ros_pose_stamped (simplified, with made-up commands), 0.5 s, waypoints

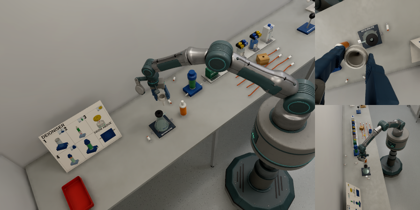R 743 -85 267, -1 1 -100, 98 19 -1, 57. Base. Camera 389 756 1358, 25 -57 -79, -97 -21 -15
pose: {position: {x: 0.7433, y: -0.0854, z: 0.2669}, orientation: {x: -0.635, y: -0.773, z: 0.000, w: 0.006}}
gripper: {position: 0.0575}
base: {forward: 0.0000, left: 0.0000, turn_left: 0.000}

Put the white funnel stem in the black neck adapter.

pose: {position: {x: 0.7680, y: -0.0641, z: 0.2655}, orientation: {x: -0.644, y: -0.765, z: -0.003, w: 0.003}}
gripper: {position: 0.0527}
base: {forward: -0.0001, left: -0.0001, turn_left: 0.000}
